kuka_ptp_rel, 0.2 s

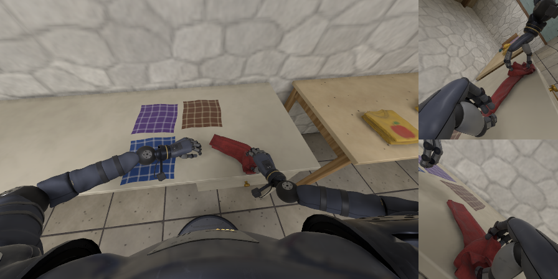R joints 6 67 -64 123 -47 -46 104, 404 -233 838, 47 10 -88, 86 18 48, 54, tips 15 13 124, 21 81 125, 4 81 125, -13 80 122, -28 83 109. L joints 40 47 -76 105 109 -13 -60, 445 23 878, 17 -50 -85, -29 80 -53, 8, tips 15 -35 124, 21 -58 125, 4 -58 125, -12 -59 122, -28 -61 109. Torso joints 753. Base. Head -5 55. Camera 122 -6 1454, 57 -5 -82, -9 -100 0

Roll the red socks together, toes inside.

R: PTP_REL {A1 -0.02, A2 0.05, A3 -0.03, A4 0.03, A5 -0.07, A6 -0.02, A7 0.08}
R: GRIP(57.4)
R: SET_thumb({thumb_x -0.1, thumb_y -1.0, thumb_z 0.0})
R: SET_middle({middle_x -0.2, middle_y 0.9, middle_z -0.5})
L: PTP_REL {A1 0.07, A2 0.03, A3 -0.11, A4 0.07, A5 -0.10, A6 0.08, A7 0.12}
